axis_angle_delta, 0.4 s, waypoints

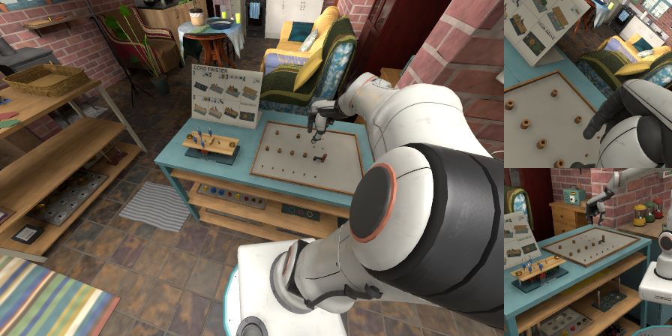R 546 -162 178, 5 1 -100, 100 -4 5, 24, tips 21 35 176, 22 98 178, 9 62 105, -14 57 94, -30 56 85. Base. Head -6 51. Camera 16 149 645, 62 -6 -78, -10 -100 0

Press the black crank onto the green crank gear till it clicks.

position: -1.0 -6.9 -4.6; rotation: -0.04 0.04 -1.00 14.0; thumb: 0.0 0.0 0.0; index: -0.1 0.0 0.0; middle: 0.0 0.0 -0.1; ring: 0.0 0.0 0.0; little: 0.0 0.0 0.0
head: -0.1 0.0
